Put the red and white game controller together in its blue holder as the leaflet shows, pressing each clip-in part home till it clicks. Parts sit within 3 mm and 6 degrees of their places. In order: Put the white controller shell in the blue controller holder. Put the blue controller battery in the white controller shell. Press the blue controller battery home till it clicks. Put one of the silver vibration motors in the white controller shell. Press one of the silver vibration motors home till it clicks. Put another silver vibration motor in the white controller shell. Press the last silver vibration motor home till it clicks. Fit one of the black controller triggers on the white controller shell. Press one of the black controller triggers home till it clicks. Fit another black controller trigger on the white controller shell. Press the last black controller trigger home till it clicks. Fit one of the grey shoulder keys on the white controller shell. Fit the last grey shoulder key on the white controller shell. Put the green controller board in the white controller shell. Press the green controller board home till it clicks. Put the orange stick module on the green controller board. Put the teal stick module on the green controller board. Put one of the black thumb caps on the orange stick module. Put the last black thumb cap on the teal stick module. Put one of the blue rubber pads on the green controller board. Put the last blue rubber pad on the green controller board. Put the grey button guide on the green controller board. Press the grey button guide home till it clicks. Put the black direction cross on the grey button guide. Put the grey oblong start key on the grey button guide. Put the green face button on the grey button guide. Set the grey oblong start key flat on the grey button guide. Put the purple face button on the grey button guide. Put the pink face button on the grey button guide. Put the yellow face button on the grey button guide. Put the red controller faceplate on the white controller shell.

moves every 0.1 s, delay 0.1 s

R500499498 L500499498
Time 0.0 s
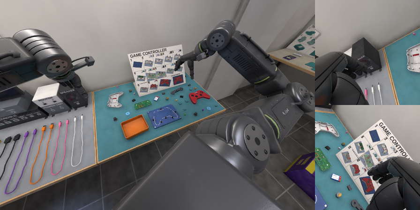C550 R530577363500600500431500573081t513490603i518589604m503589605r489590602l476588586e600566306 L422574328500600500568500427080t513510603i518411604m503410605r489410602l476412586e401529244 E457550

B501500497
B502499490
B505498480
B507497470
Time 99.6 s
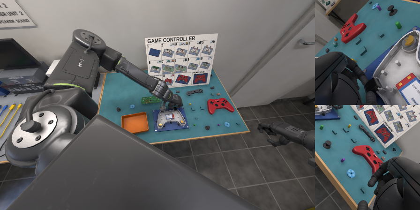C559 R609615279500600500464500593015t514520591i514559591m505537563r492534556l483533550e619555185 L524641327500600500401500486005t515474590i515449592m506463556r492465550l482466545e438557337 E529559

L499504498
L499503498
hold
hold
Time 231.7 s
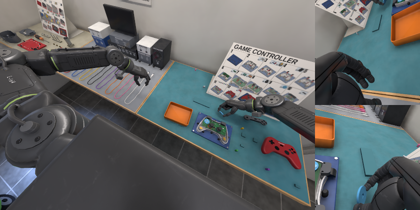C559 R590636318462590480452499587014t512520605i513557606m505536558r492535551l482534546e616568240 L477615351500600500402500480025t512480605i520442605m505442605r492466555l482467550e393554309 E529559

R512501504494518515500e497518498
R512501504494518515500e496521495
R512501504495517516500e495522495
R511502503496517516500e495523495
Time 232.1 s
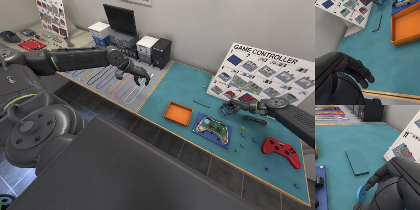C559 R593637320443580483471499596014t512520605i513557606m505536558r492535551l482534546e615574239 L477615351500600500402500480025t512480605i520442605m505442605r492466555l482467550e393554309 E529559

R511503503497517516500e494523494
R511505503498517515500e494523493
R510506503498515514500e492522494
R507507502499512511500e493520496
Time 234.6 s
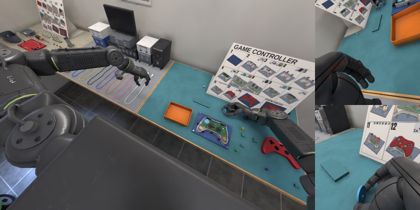C559 R598642323423564499499500600014t512520605i513557606m505536558r492535551l482534546e611587235 L477615351500600500402500480025t512480605i520442605m505442605r492466555l482467550e393554309 E529559

R503500499501500490500
R502500499501500492500
hold
Rt501507499i500494499
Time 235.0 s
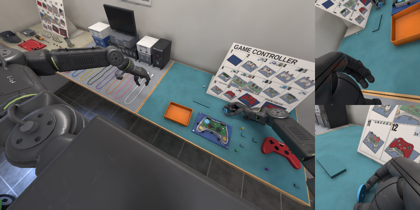C559 R599642323430571500499499600013t513521605i513556606m505536557r492535551l482534546e612585234 L477615351500600500402500480025t512480605i520442605m505442605r492466555l482467550e393554309 E529559

hold
hold
hold
R500498499500500505500
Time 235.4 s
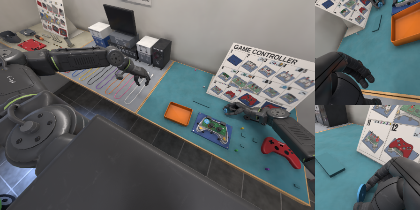C559 R599642323430572500499499600012t513522605i512557606m505536557r492535551l482534546e612585234 L477615351500600500402500480025t512480605i520442605m505442605r492466555l482467550e393554309 E529559

R500497499499500510500
R500497499499500515500
R500497498500500518500t500505498
R500498499500500520500
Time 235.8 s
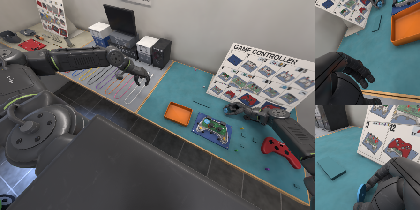C559 R599641323423564499499500600012t513522605i512557606m505536557r492535551l482534546e610588237 L477615351500600500402500480025t512480605i520442605m505442605r492466555l482467550e393554309 E529559

R500499499500500519500
R500500499500500513500
R499500498
hold
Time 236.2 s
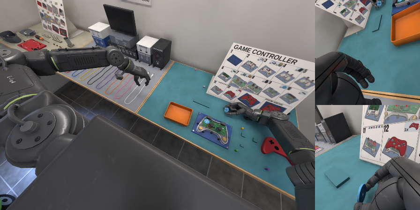C559 R600640323412548500499499600012t513522604i512556606m505536557r492535551l483533546e606591242 L477615352500600500402500480025t512480605i520442605m505442605r492466555l482467550e394554309 E529559

hold
hold
R500499499500500500500
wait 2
Rt499505499i501493498
hold
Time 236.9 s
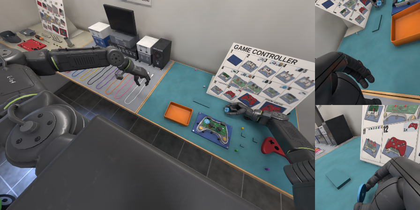C559 R600640323412548500499499600012t513522604i512556606m505536557r492535551l482533546e606591242 L477615352500600500402500480025t512480605i520442605m505442605r492466555l482467550e394554309 E529559

hold
hold
hold
Rt500504499i501496499
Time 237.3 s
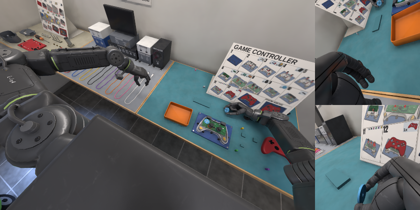C559 R600640323412548500499499600012t512521604i512555605m505536557r492535551l482533546e606591242 L477615352500600500402500480025t512480605i520442605m505442605r492466555l482467550e394554309 E529559

Rt500501500i500499500
Rt500499500i500501500
Rt500499500i500501500
Rt500498500i500502500
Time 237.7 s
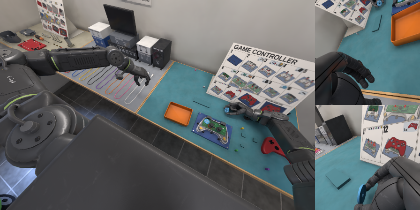C559 R600640323412548500499499600015t512519604i513557605m505536557r492535551l482533546e606591242 L477615352500600500402500480025t512480605i520442605m505442605r492466555l482467550e394554309 E529559

Rt500498500i500502500
Rt501494500i500507500m500500501r500500501l500500501
Rt501493500i500508500m500500502r500500502l500500502
Rt501495500m500500504r500499503
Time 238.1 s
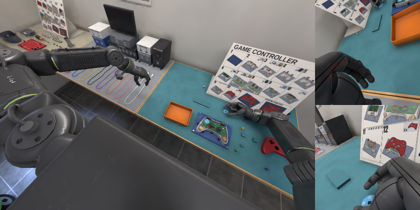C559 R600640323412548500499499600024t512513605i513565606m505536559r492535552l483533547e606591242 L477615352500600500402500480025t512480605i520442605m505442605r492466555l482467550e394554309 E529559

Rl499499503
Rr500500502l499499503
Rm500500501r500500502l499500504
Rm500500501l500500504
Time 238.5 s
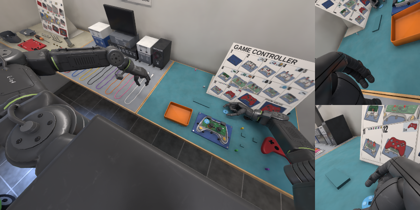C559 R600640323412548500499499600026t512512604i513566605m505536562r492534555l482532550e606591242 L477615352500600500402500480025t512480605i520442605m505442605r492466555l482467550e394554309 E529559

hold
R498499498500500501500
R498496498
R498493498500499500500e502501496
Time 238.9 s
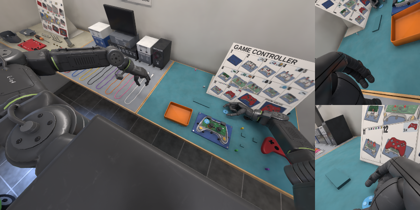C559 R599640323412547500499499600026t513512604i513566605m505536562r492534556l482532552e606591241 L477615352500600500402500480025t512480605i520442605m505442605r492466555l482467550e394554309 E529559

R499490499500499495500e506497491
R500488499500500488500l500500499
R500487499500500479500
R500489499500500472500l500500498
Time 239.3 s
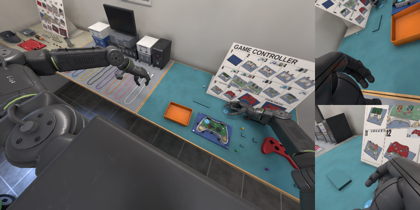C559 R599637323418557499499500600026t513512604i513566605m505536562r492534556l482532552e610588236 L477615351500600500402500480025t512480605i520442605m505442605r492466555l482467550e393554309 E529559

R500490499500500467500
R499491500501500465500
R499492500501500464500
R499493499501500464500
